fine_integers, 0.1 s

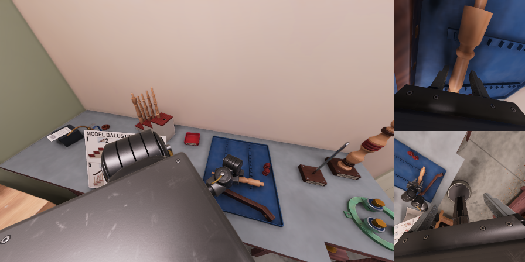R 444 -108 565, 0 0 -100, 0 -100 0, 110. L 483 289 36, 34 -1 -94, 68 69 24, 48. Base. Head 60 42. Camera 92 72 758, 37 64 -67, 87 -50 0
44406,-10784,56527,31413,-7,-35,11000,48258,28898,3607,11028,25822,1786,4833,0,0,0,10475,7390

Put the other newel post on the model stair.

44392,-10770,56529,31412,-6,-34,11000,48405,28934,2992,11021,25815,1815,4833,10,1,3,10475,7390
